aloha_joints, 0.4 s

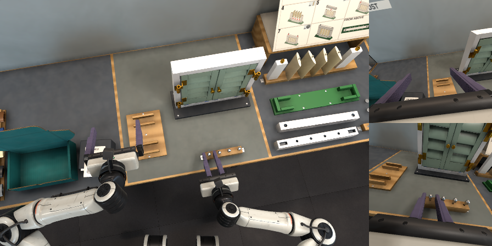R joints 62 44 -75 131 -163 80 72, 530 -107 52, 82 16 -54, 20 -98 0, 30. L joints 101 43 -72 117 -128 100 74, 569 207 273, 82 16 -54, 20 -98 0, 128. Torso joints 173. Camera 335 -12 1081, 30 0 -95, 1 -100 0
[1.771, 0.747, -1.255, 2.043, -2.242, 1.748, 1.300, 1.00, 1.077, 0.764, -1.301, 2.285, -2.837, 1.397, 1.251, 0.24, 0.173]

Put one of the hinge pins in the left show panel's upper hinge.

[1.771, 0.748, -1.255, 2.043, -2.242, 1.747, 1.300, 1.00, 1.077, 0.763, -1.301, 2.285, -2.836, 1.397, 1.251, 0.00, 0.173]
